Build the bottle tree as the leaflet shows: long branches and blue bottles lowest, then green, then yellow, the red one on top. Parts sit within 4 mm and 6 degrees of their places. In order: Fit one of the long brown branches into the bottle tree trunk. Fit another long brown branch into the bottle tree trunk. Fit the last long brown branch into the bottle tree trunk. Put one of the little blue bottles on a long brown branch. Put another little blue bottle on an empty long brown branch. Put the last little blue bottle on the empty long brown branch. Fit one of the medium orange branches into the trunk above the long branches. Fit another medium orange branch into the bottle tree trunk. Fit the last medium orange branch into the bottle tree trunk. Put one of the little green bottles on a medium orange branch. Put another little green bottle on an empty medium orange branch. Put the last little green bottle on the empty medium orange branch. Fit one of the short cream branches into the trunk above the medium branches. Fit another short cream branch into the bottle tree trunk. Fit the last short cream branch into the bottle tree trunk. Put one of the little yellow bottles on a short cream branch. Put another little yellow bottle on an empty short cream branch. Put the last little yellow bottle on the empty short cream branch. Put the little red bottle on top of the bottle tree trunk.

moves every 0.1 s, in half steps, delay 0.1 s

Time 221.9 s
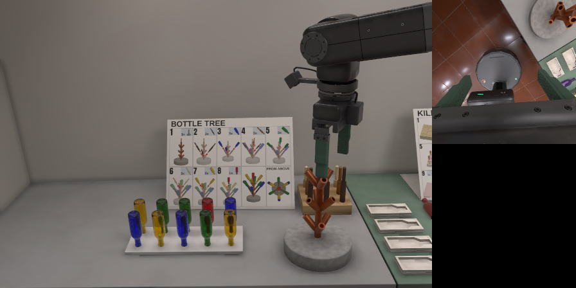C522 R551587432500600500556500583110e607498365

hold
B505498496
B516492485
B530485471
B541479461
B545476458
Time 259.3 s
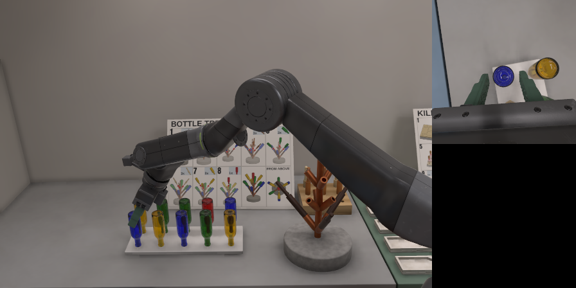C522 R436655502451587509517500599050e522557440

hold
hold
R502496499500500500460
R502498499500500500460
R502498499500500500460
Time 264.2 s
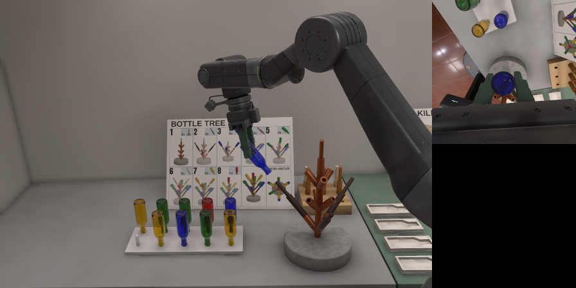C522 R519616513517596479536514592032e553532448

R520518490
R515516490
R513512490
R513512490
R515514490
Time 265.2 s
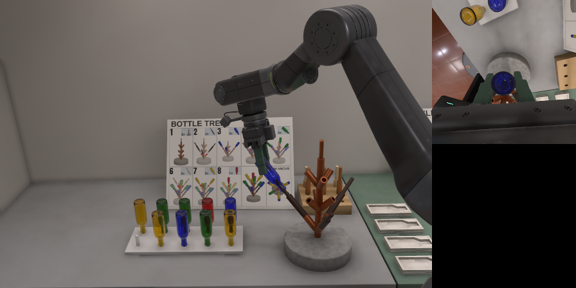C522 R528627508516596477537516592032e556529447

R511512491
hold
hold
R502500496
hold
R503500498499500498490
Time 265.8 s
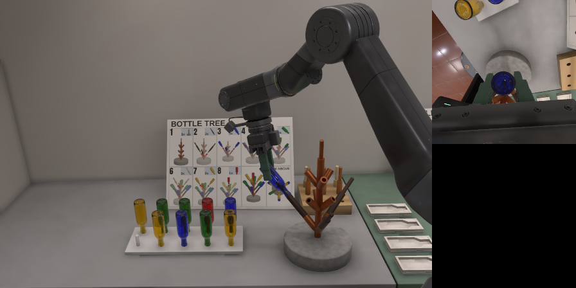C522 R531630507516596477537515592032e557528447

R505504496
R508508494
R511510491500500500500
R502498499
hold
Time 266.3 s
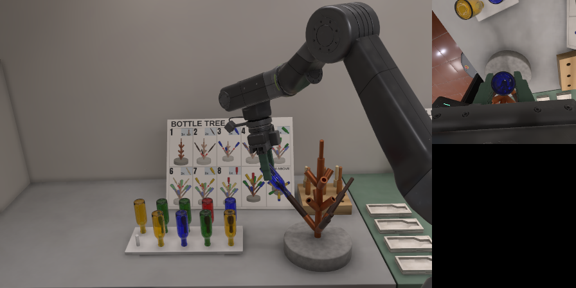C522 R531630506516596478537515592032e557528447

hold
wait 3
R500498497500500500518
hold
hold
hold
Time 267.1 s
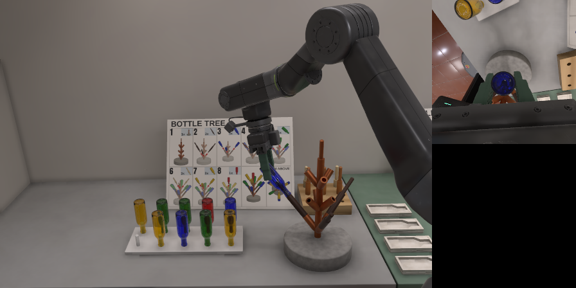C522 R531630507516596477537516592032e557528447

hold
hold
R500488500
R495464507
R491444512
R490438513
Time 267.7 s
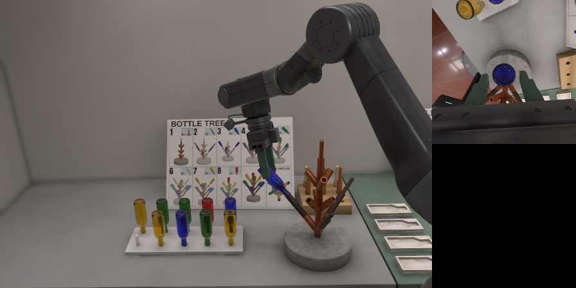C522 R530627507516596477537516592050e557528447

R483452514501502502500
R464478516504506502500
R444504516510514503500
R426522519515524503500
R421536516519530505500
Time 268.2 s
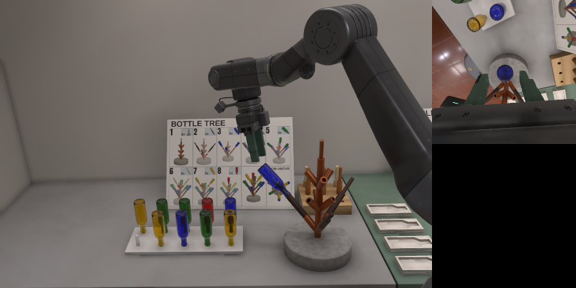C522 R522618512514597480541513590050e555529447

R423550509521530507500
R438564502520530510500
R458576495520532510500
R478576492517528509500
R491566492511518507500
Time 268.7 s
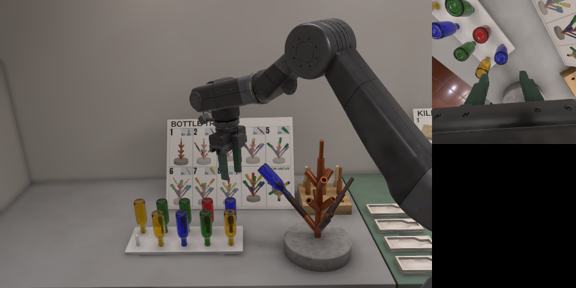C522 R504633514504600494565502576050e547534447

R499546496507510505500
hold
R502502499
hold
hold
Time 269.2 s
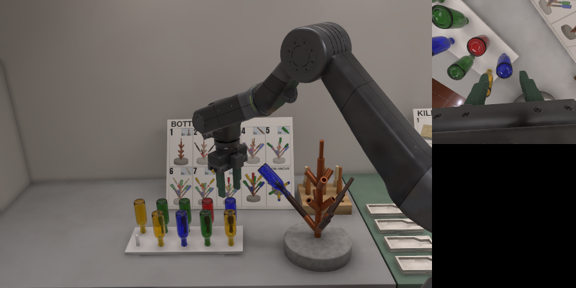C522 R503643513500600500572500570050e545536447

hold
R502518496
R502538496
R502550499
R502550499501502502500
R502548499
